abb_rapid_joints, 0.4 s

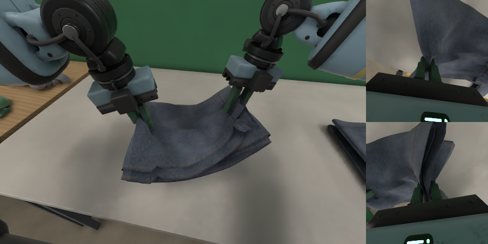R joints 135 23 -87 83 -70 91 42, 543 -62 972, -9 20 -98, 34 -91 -22, 18. L joints 136 45 -83 119 -75 88 96, 446 144 973, 8 -19 -98, 34 -92 21, 10. Torso joints 321. Base. Head 10 45. Camera 222 14 1223, 70 12 -71, 17 -98 0
T_ROB_R: MoveAbsJ [134.9,23.3,-86.9,83.4,-69.7,90.9,41.6], vmax, fine, tool0;
T_ROB_R: g_MoveTo 18.0;
T_ROB_L: MoveAbsJ [136.4,45.3,-83.2,118.6,-75.0,87.7,95.7], vmax, fine, tool0;
T_ROB_L: g_MoveTo 9.7;
Set_torso [320.6];
Set_base [0.0,0.0,0.0];
Set_head [10.0,45.1];

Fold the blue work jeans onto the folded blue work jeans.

T_ROB_R: MoveAbsJ [134.3,21.6,-86.1,72.4,-70.1,97.1,20.5], vmax, fine, tool0;
T_ROB_R: g_MoveTo 10.1;
T_ROB_L: MoveAbsJ [138.9,35.7,-84.1,118.0,-76.3,87.0,117.4], vmax, fine, tool0;
T_ROB_L: g_MoveTo 5.1;
Set_base [0.0,0.1,0.0];
Set_head [9.9,45.1];
